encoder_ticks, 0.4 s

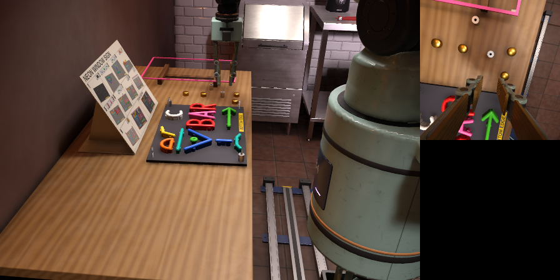R joints 66 62 83 1 36 21, 390 -813 109, -1 3 -100, -100 -4 1, 35. Torso joints 319. Base. Camera 330 779 694, 6 -87 -48, -100 -8 2
2802,2757,2996,2055,2459,2284,35,319,0,0,2048

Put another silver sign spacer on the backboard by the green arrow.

2811,2820,2878,2048,2493,2285,39,319,0,0,2048
